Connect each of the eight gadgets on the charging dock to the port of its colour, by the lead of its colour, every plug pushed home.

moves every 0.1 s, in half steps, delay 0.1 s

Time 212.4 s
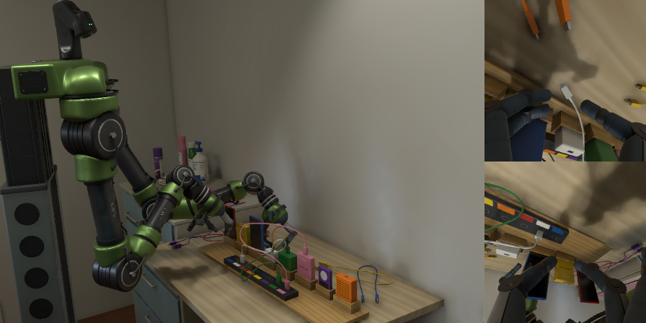C512 R473646653519590539408502540066t500479645i512604628m488521647e407640575 L520669670501598483591492459033t500527630i512478631m488476631e419632680

Lt500494500i500505500m500506500
Lt500495500m500504500
Lt500498498i500503499m500503499
L500510498500494498500t500499500i500501500m500501500
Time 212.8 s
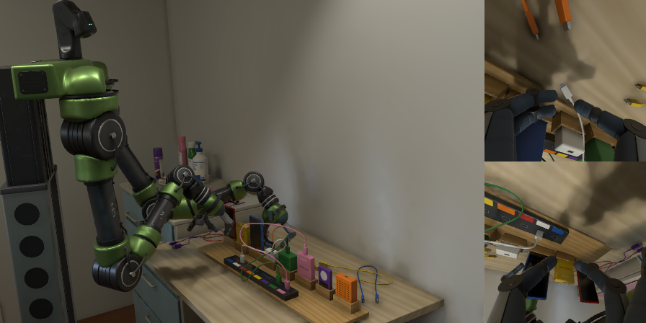C512 R473646653519590539408502540066t500479645i512604628m488521647e407640575 L520669671501598483591492459020t500519629i512482631m488482631e419632680

L500528498500484498500t500499500m500501500
L497544496500476500500
L498548498500474500500
L498546498502480500500
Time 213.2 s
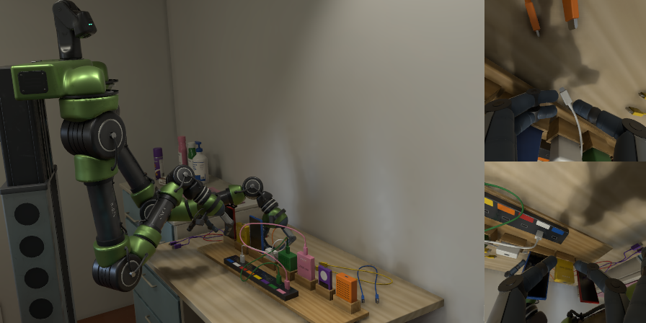C512 R473646653519590539408502540066t500479645i512604628m488521647e407640575 L520674670503598483594492468019t500519629i512483631m488482631e417632680

L498544498
L500532498
hold
Lm500499503
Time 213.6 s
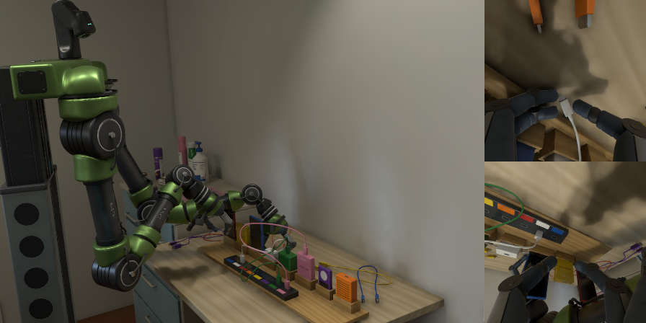C512 R472645653519590539408502540066t500479645i512604628m488521647e407640575 L520679670504599483596492474018t500518629i512482631m488484628e416633679

hold
Lm500498505
hold
Lt500495500i500505500m500501504
Lm500502503
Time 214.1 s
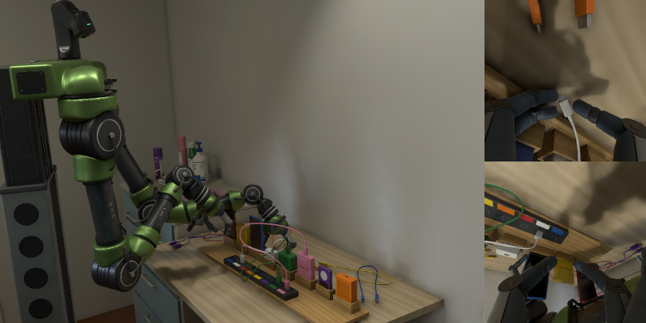C512 R473646653519590539408502540066t500479645i512604628m488521647e407640575 L520679670503599483596493474018t500518629i512483631m488483628e416633679

Lt500495500i500505500
Lt500495500i500505500
Lt500495500i500505500
Lt500495500i500505500
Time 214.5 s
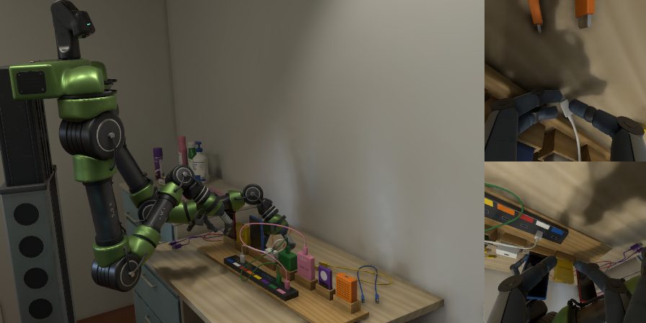C512 R473645653519590539408502540066t500479645i512604628m488521647e407640575 L520679670503599483596493474008t500512629i512489631m488484628e416633679

Lt500495500i500505500m500497503
Lt500499500i500501500
Lt500495496i500505497m500503501
Lt500488490i500510493m500509498
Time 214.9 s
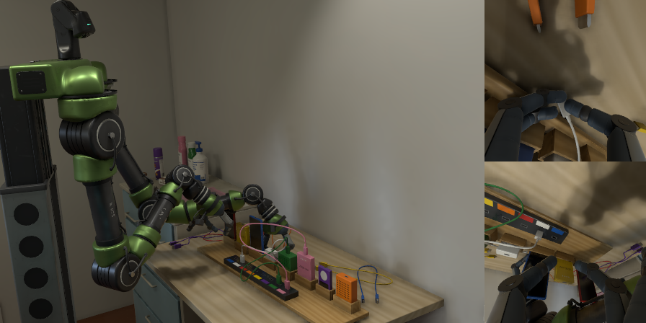C512 R473645653519590539408502540066t500479645i512604628m488521647e407640575 L521679670503599483596493474002t500507629i512493631m488483627e416633679

Lt500482485i500515490m500515495
Lm500515495
Lt500492495i500509495m500511497
Lt500497498i500507498m500505501
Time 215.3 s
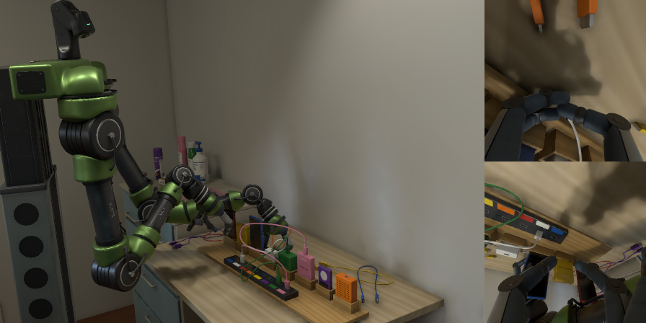C512 R473645653519590539408502540066t500479645i512604628m488521647e407640576 L520679670502599484596493474000t500498622i512497627m488490624e416633679

Lt500500501i500504500m500502503
Lt500503502i500501501m500499504
Lt500506504i500498502m500497504
Li500497502m500497504
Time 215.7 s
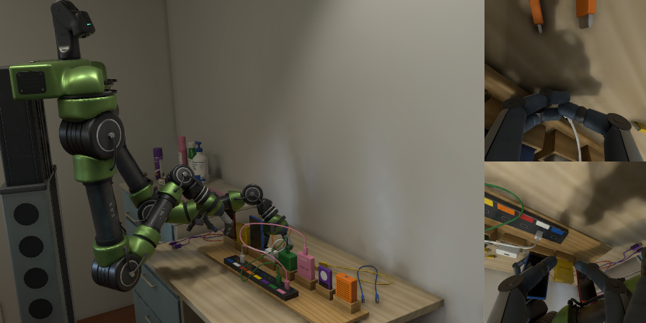C512 R473645653519590539408502540066t500479645i512604628m488521647e407640576 L520679670503599484596493474000t500501625i512497629m488489626e416633679

Lt500504502
L496516499
L496508499t500502501
L496500499t500495497i500505497m500503501
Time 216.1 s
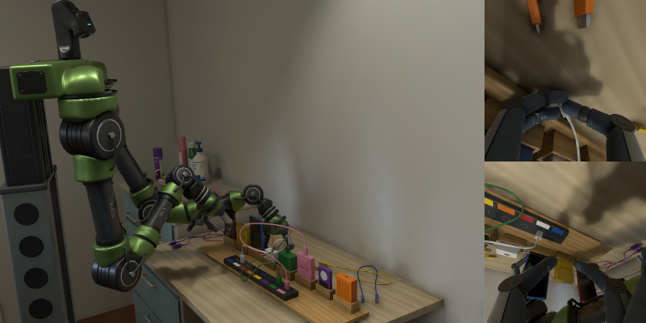C512 R473645653519590539408502540066t500479645i512604628m488521647e407640576 L521679670503599484596493474000t500505627i512495631m488488627e416633679

L496492499t500487490i500511492m500509497
L496486499t500483485i500515489m500513493
L498480498t500489491i500511493m500509496
L498478498t500495496i500507497m500503499
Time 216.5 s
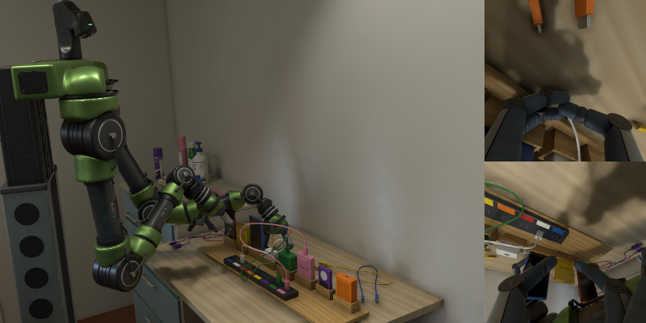C512 R473646653519590539408502540066t500479645i512604628m488521647e407640576 L520678670503599484596493474000t500499623i512498627m488494626e415633679

L498484498t500498499i500504499m500499501
Lt500502501i500501501m500497502
Lt500505503i500498502m500494503
Lt500506503i500497502m500494503
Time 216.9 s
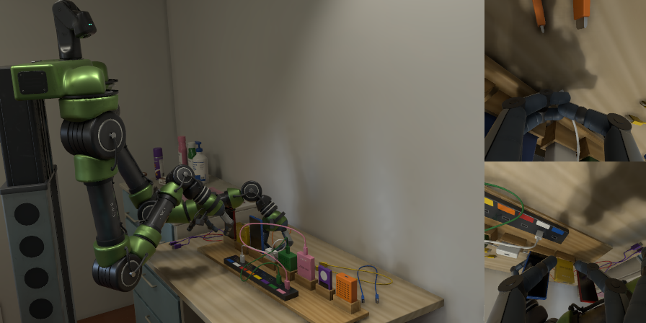C512 R473645653519590539408502540066t500479645i512604628m488521647e407640575 L520676670504599484596492474000t500501624i512498629m488492628e415633679

Li500497502m500496502
Lt500503502i500507503
Lt500501501i500487508
Lt500499501i500478509
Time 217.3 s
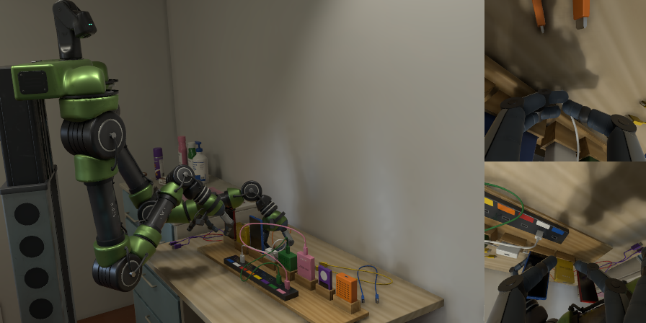C512 R473645653519590539408502540066t500479645i512604628m488521647e407640575 L520676670504599484596492474000t500506627i512497633m488487630e415633679

Li500477509
Li500476506
Lt500499501i500476504
Li500475502
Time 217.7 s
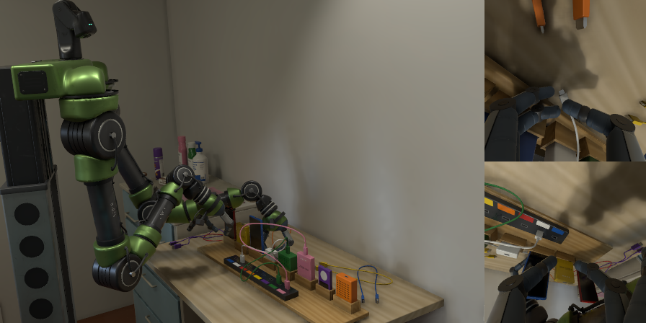C512 R473646653519590539408502540066t500479645i512604628m488521647e407640575 L520676670504599484596492474009t500505628i512470643m488487630e415633679

Li500475500
Lt500499500i500475498
Li500475497
Li500475496
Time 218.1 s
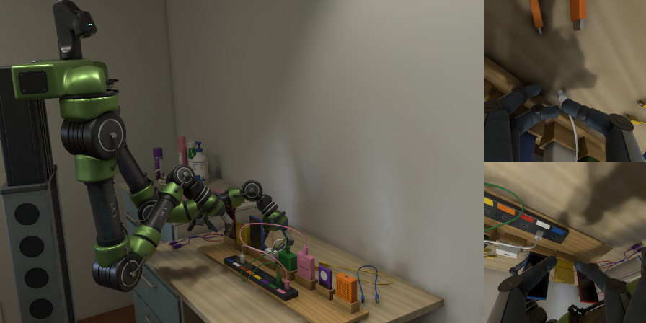C512 R473646653519590539408502540066t500479645i512604628m488521647e407640575 L521675670504599484596491474017t500504628i512453645m488487630e416633679

Li500475495
Li500475495
Li500475495
Li500475495
L489498498t500515501i500532486m500496501
L487486498i500539482
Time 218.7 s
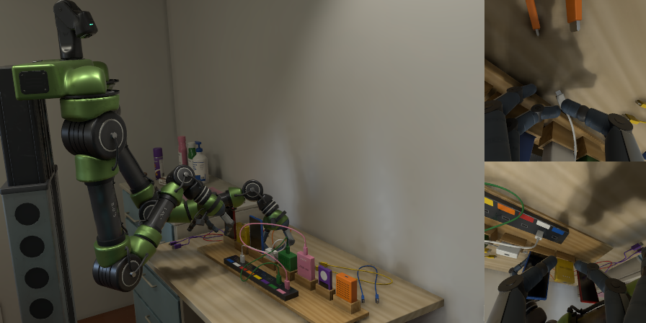C512 R473646653519590539408502540066t500479645i512604628m488521647e407640575 L522675670505599484596491473018t500504628i512450644m488487630e416633679

L492472499t500512501i500540479
L498464500i500513492m500498500
L500468502i500499501
Li500494505
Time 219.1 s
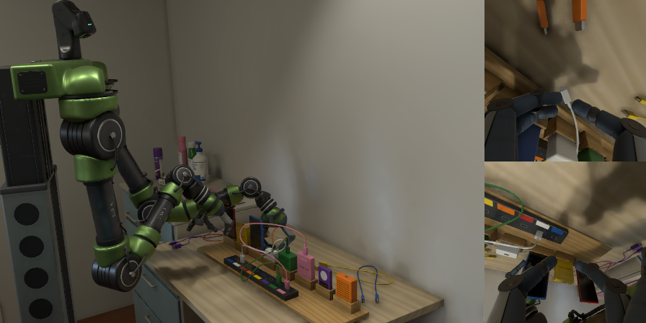C512 R473645653519590539408502540066t500479645i512604628m488521647e407640575 L520671670504599484596492474015t500518629i512488626m488483631e416633679

hold
hold
hold
Lt500496508i500505504m500506504
Li500490506
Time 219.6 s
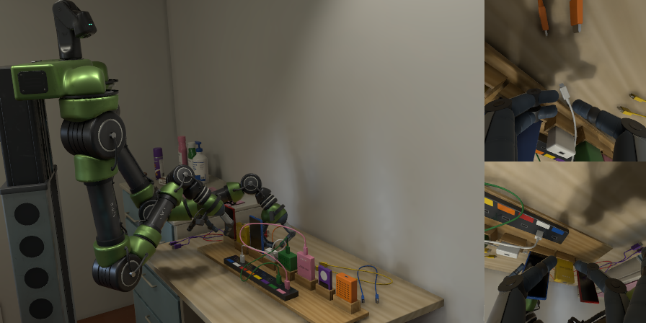C512 R473646653519590539408502540066t500479645i512604628m488521647e407640575 L520669671504599484596492474018t500518629i512483630m488483631e416633679

Lt500499508i500482506m500505504
Lt500507508i500479506m500499505
Lt500510508i500478503m500497505
Li500477502m500495506
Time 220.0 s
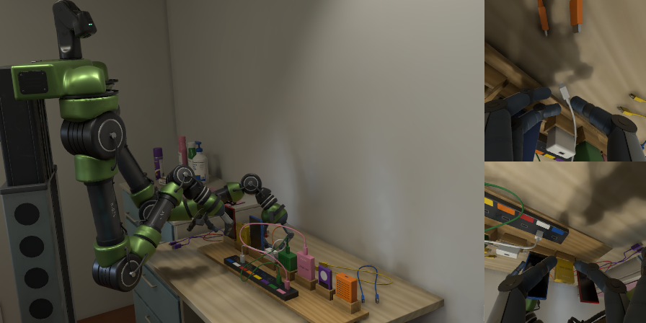C512 R473646653519590539408502540066t500479645i512604628m488521647e407640575 L520669671504599484596492474026t500520641i512466639m488486637e416633679

Li500478500m500495505
Li500483500m500494505
Li500487500m500494505
Li500490500m500495503
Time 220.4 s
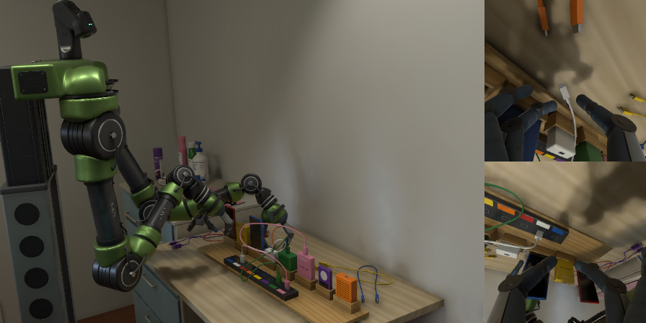C512 R473646653519590539408502540066t500479645i512604628m488521647e407640575 L520669671504599484596492474048t500525645i512442640m488479644e416633679

Li500491501m500497502
Li500492500
Li500492500
Li500492500
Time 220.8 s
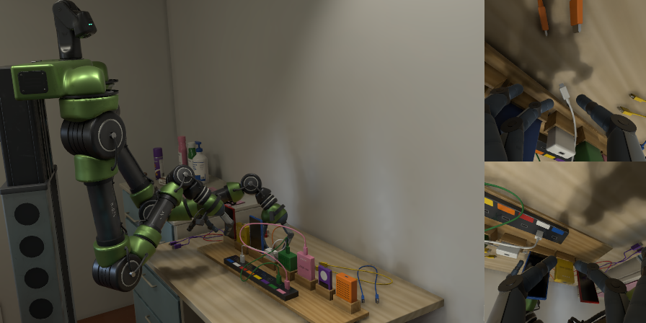C512 R473646653519590539408502540066t500479645i512604628m488521647e407640575 L520669671504599484596492474056t500525645i512431640m488475647e416633679

Lt500529501i500514506m500470500
Lt500535501i500510506m500465501
Lt500540500i500500505m500465501
Lt500525499i500491502m500475499
